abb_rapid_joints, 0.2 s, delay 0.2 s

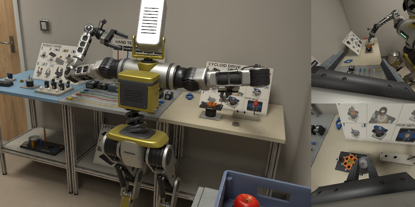R joints 36 104 -46 132 -99 36 17, 399 -331 144, 61 24 -76, 38 -93 1, 23. L joints 33 67 18 104 -41 91 -59, 340 291 404, 19 -94 -28, -90 -6 -43, 110. Torso joints 362. Base. Camera -1310 -551 704, 88 33 -35, 36 -93 3
T_ROB_R: MoveAbsJ [36.2,104.4,-45.9,132.2,-99.1,35.9,17.3], vmax, fine, tool0;
T_ROB_R: g_MoveTo 22.6;
T_ROB_L: MoveAbsJ [32.7,66.8,18.0,104.0,-40.7,90.9,-59.4], vmax, fine, tool0;
T_ROB_L: g_MoveTo 110.0;
Set_torso [361.7];
Set_base [0.0,0.0,0.0];

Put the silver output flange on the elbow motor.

T_ROB_R: MoveAbsJ [35.9,91.3,-40.2,128.0,-85.8,45.5,-9.9], vmax, fine, tool0;
T_ROB_R: g_MoveTo 0.0;
T_ROB_L: MoveAbsJ [32.6,66.7,18.1,104.0,-40.7,90.9,-59.4], vmax, fine, tool0;
